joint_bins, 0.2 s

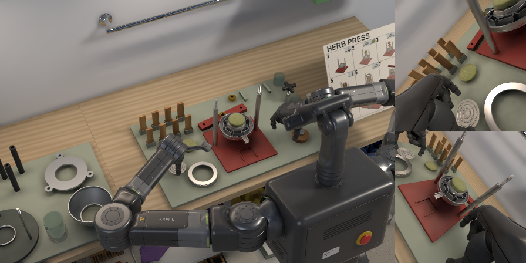R joints 94 52 -76 137 63 -81 61, 405 -115 104, 0 0 -100, 91 42 0, 43, tips 15 7 124, 15 86 125, 6 43 74, -10 40 66, -21 39 59. L joints 94 67 -90 122 62 -58 43, 485 231 39, 1 0 -100, -94 33 -1, 43, tips 15 -7 124, 15 -87 126, 6 -44 74, -10 -40 66, -22 -39 60. Torso joints 189. Base. Camera -571 635 1434, 61 -28 -74, -42 -91 -1

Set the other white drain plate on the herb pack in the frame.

116 164 126 117 138 162 79 113 128 128 128 128 128 128 128 128 128 128 128 128 128 128 128 128 128 128 128 127 128 128 114 128 128 128 128 128 128 128 128 128 128 128 128 128 128 128 128 128 128 128
